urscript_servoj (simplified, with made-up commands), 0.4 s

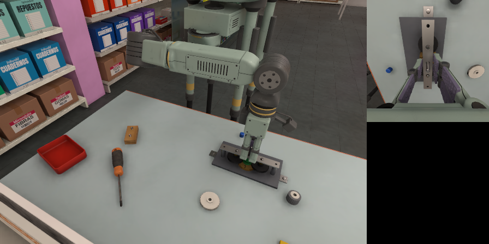R joints 7 110 -84 105 -69 90 1, 541 352 64, 0 0 -100, 99 14 0, 23. Torso joints 598. Base. Camera 1002 440 520, -64 -45 -63, -57 82 0
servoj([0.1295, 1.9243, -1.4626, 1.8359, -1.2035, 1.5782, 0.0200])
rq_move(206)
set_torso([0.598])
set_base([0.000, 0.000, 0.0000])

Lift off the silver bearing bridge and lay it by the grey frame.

servoj([0.1295, 1.9296, -1.4557, 1.8310, -1.1968, 1.5845, 0.0179])
rq_move(224)
